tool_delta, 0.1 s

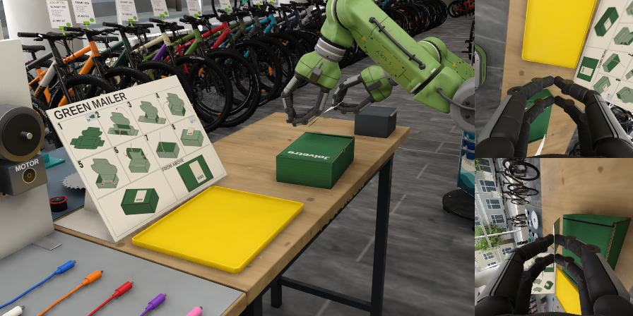R 264 327 1334, -76 53 38, 48 85 -23, 0, tips 19 -5 146, 18 6 146, -18 6 145, -18 -5 146. L 118 291 1078, -42 90 13, -86 -44 26, 0, tips 18 6 146, 18 -7 146, -18 -5 146, -18 7 146. Base. Camera 1341, -1 34 94, 100 4 0

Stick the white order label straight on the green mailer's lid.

R501500500500500500500t500516491i500480489m500479489r500524485 L499500500500500500500t500497499i500503498m500504499r500496498 B508536500
